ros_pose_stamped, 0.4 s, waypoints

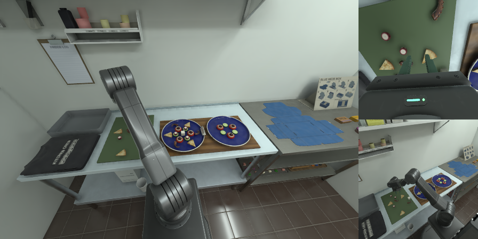R 644 243 89, 0 -1 -100, -9 -100 1, 36. Base. Head -7 42. Camera -85 -9 718, 74 -9 -67, -12 -99 0
pose: {position: {x: 0.6437, y: 0.2430, z: 0.0887}, orientation: {x: 0.999, y: -0.047, z: -0.001, w: 0.003}}
gripper: {position: 0.0359}
base: {forward: 0.0000, left: 0.0000, turn_left: 0.000}
head: {pan: -0.120, tilt: 0.733}

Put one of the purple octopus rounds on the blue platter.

pose: {position: {x: 0.6515, y: 0.2964, z: 0.0480}, orientation: {x: 0.999, y: -0.041, z: -0.001, w: 0.003}}
base: {forward: 0.0000, left: 0.0001, turn_left: 0.000}
head: {pan: -0.118, tilt: 0.733}
